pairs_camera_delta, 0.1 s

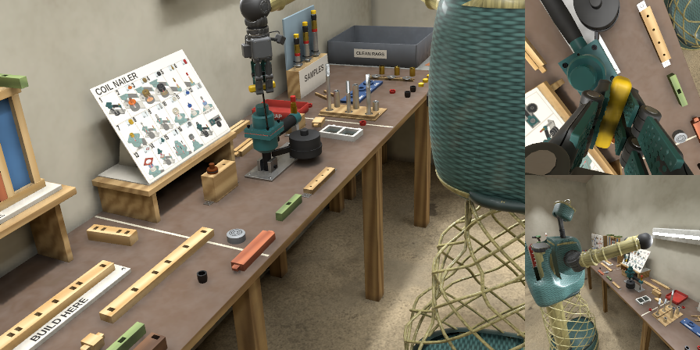R 2 -259 1868, 9 91 41, 24 38 -89, 17. Base. Camera 845, -9 -90 -42

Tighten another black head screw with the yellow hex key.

position x=-1 y=+1 z=+0 rotation rx=+1.7 ry=+17.0 rz=+7.8 grip=-17
